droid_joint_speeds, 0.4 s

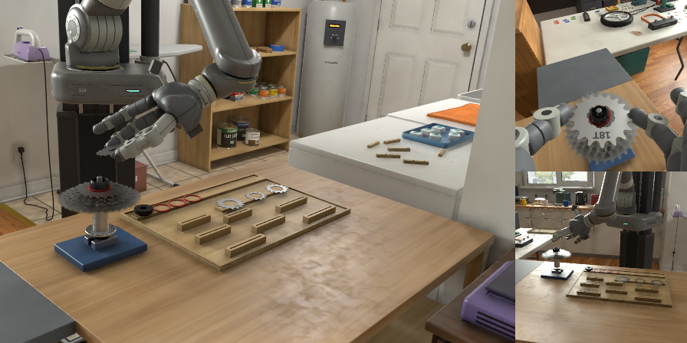R joints -31 41 -4 100 -82 87 -147, 607 41 209, 20 -83 -52, -98 -16 -12, 71, tips 0 -49 175, 30 94 177, 0 46 177, -30 95 176. Torso joints 786. Base. Camera 1655 -3 529, -91 27 -32, 26 96 7

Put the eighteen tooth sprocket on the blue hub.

[-0.11, 0.34, -0.17, 0.09, -0.37, -0.06, 0.07, 0.63, 0.000, 0.000, 0.000, 0.000, 0.000, 0.000, 0.000, 0.000, 0.000, 0.000, 0.000, 0.000, 0.001, 0.000, 0.000, 0.000]
